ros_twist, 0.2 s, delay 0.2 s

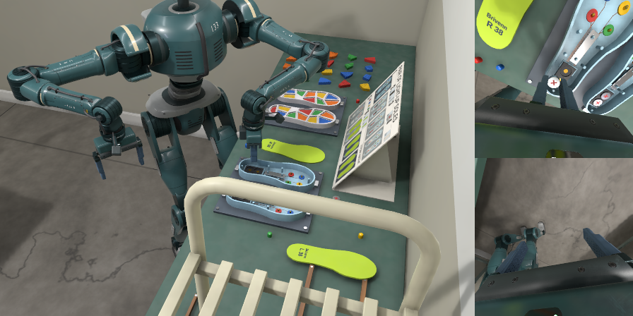R 307 -383 972, -1 0 -100, -2 -100 0, 110. L 417 19 910, 0 0 -100, 85 -52 0, 23. Base. Camera 1347 -596 1850, -65 39 -65, 53 85 -2

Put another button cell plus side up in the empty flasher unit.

right_twist: {linear: {x: 0.000, y: 0.000, z: 0.000}, angular: {x: 0.00, y: 0.00, z: 0.00}}
right_gripper: {position: 0.110}
left_twist: {linear: {x: 0.001, y: -0.002, z: -0.004}, angular: {x: 0.01, y: -0.02, z: -0.02}}
left_gripper: {position: 0.018}
cmd_vel: {linear: {x: 0.000, y: 0.000}, angular: {z: 0.00}}
